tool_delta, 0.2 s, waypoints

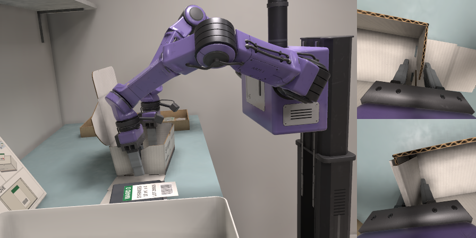R -114 363 1240, -1 100 -2, -10 -2 -99, 24. L -135 365 998, 17 99 -2, -12 0 -99, 40. Base. Camera 391, -2 22 98, 100 7 0

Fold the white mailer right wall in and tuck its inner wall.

R500497510502501499491 L502501481500502500500 B500500500
